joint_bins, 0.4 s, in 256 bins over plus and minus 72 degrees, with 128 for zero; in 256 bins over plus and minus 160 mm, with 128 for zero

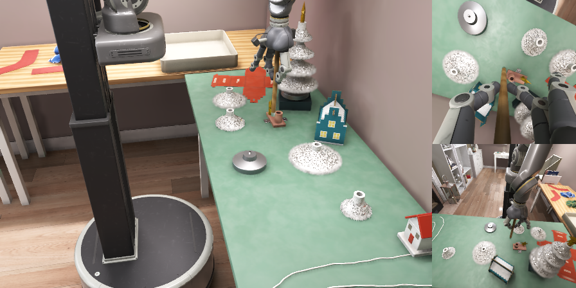R joints -21 36 -29 117 22 40 -149, 532 -30 233, 0 0 -100, -32 95 0, 11, tips 0 -19 176, 30 102 174, 0 15 178, -30 97 175. Torso joints 898. Camera 147 -1252 793, 12 83 -55, 99 -15 -2

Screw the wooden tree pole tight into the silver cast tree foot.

141 122 124 140 132 123 119 0 128 128 128 128 128 128 128 128 128 128 128 128 127
